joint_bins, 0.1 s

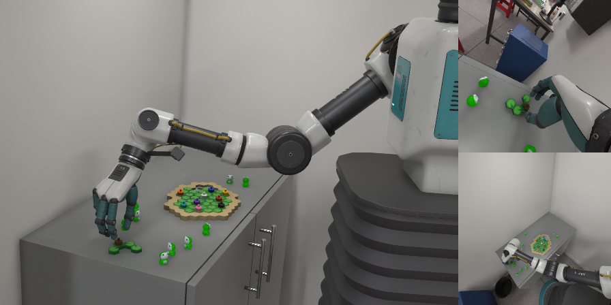R joints 43 -7 61 25 -82 -56, 611 -76 46, 0 0 -100, 49 87 0, 35, tips 15 22 125, 24 71 125, 6 71 125, -10 40 66, -21 39 60. Torso joints 367. Base. Camera 390 1076 607, 0 -95 -31, -100 -2 7

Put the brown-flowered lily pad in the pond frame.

128 128 124 129 131 127 64 128 128 128 128 128 128 128 128 128 128 128 128 128 128 128 128 128 128 128
